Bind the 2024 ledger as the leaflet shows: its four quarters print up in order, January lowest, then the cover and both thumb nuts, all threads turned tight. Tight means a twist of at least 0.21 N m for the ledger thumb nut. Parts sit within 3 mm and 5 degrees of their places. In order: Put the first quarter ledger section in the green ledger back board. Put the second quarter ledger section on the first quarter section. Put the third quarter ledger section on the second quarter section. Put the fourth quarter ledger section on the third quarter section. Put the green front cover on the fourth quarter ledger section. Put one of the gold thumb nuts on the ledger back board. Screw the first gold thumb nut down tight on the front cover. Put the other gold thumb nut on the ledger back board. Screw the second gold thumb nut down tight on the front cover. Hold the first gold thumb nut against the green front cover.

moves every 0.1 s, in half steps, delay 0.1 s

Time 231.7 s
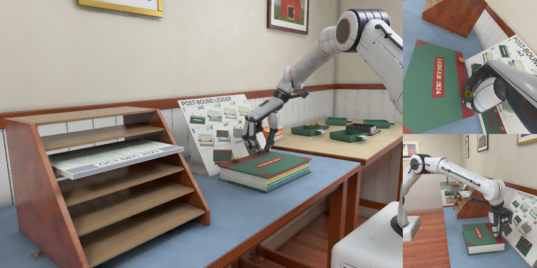C511 R557569539500600500402500482020t521544677i534584678m508587678r485561581l468559573e601477452

Rt494498500i505497500m505504500r500500503
Rt491500500i505494500m508503500r500500503l501500502
Rt493502500i503493500m507502500
Rt497506499i499494499m504498499r500499502l501500502
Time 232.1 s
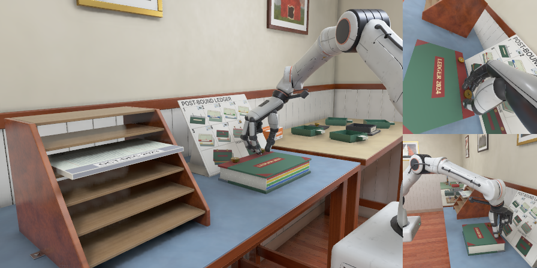C511 R557570539500600500402500482026t515540677i541583678m512593678r486560584l469558576e601477452

Rt502513498i495493498m501493498
Rt504517497i493492498m499489498
Rt507514498i495495499m498490498r500500501
Rt508513498i496496499l500500501
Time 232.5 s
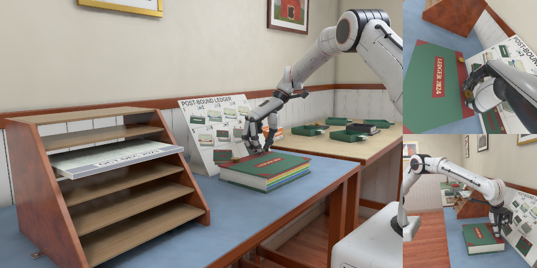C511 R557570539500600500402500482016t512546676i539577678m516589677r486559586l469558578e601477452

Rt509514497i496497498m496491497
Rt509514496i495497498m495491497r500500501
Rt510515496i495497498m494490497
Rt510515496i494497498m494489497
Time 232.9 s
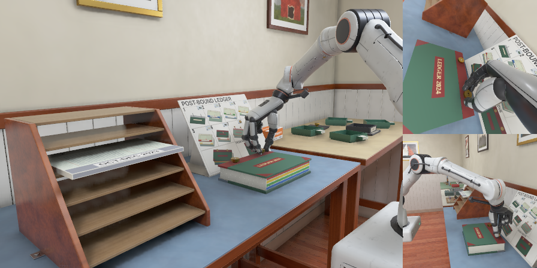C511 R557569539500600500402500481018t517545677i536581679m512588677r486560588l469558579e601477452

Rt509516496i494496497m495489497
Rt507517495i494496497m496489497
Rt506517495i495495497m497489497
Rt504502499i498502499m497498500
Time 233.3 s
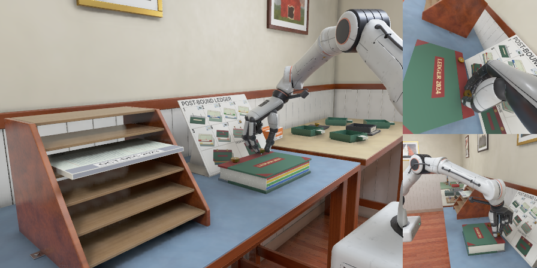C511 R557570539500600500402500481019t524545677i531586678m506584677r486560588l469558579e601477452

Rt503498500i500503500m496501500
Rt502497500i502504500m496503500
Rt499497500i504501500m499505500
Rt492496500i508497500m506507500
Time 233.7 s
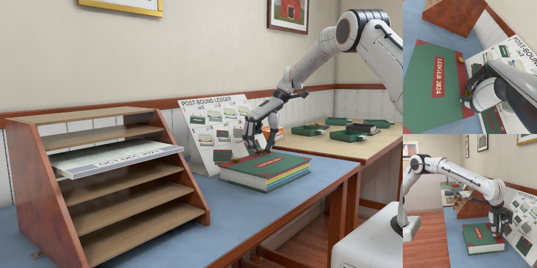C511 R557570539500600500402500482022t529544677i529590678m501584677r486560588l469558579e601477452

Rt485498500i511491500m512508500
Rt484500500i510489500m514506500
Rt490503500i504490500m509502500
Rt498510499i498492499m504495499
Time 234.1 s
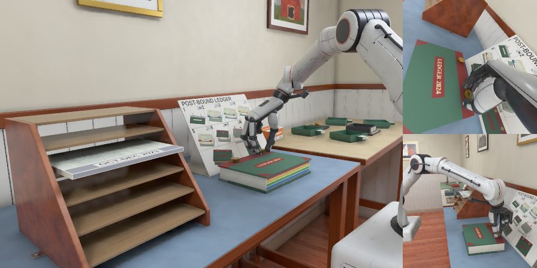C511 R557570539500600500402500481026t515541677i541583678m511593677r486560588l469558579e601477452

Rt504516497i494492498m500490498
Rt505516497i494493498m499490498
Rt508514497i495496498m498490497
Rt509514497i496497498m496491497
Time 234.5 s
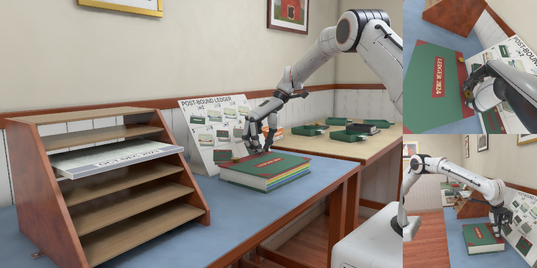C511 R557570539500600500402500482016t512546677i539577678m516589677r486560588l469558579e601477452

Rt510514496i496498498m495490497
Rt510515496i495498498m494490497
Rt509515496i494497498m494489497
Rt509516496i494497498m494489497
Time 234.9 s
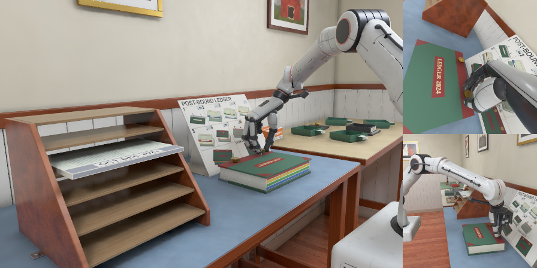C511 R557570539500600500402500482018t517545677i536581678m512588677r486560588l469558579e601477452

Rt508517495i494496497m496489497
Ri495495497m497489497
Rt505517495i496494497
Rt503499500i499502500m496500500
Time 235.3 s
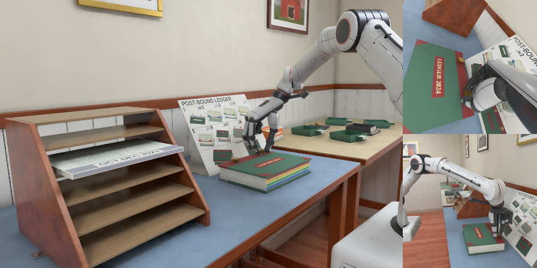C511 R557570539500600500402500481018t526546677i530587678m505583677r486560588l469558579e601477452

Rt503496500i502504500m496503500
Rt501496500i503503500m497505501
Rt495496500i507499500m503507501
Rt488497500i510493500m510508500
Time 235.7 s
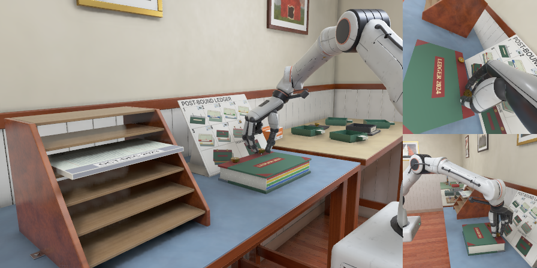C511 R557570539500600500402500482024t529543677i530591678m500584677r486560588l469558579e601477452

Rt484499500i511489500m514507500
Rt487502499i506490499m511504499
Rt495507499i500491499m506498499
Rt502514498i495492498m501492498
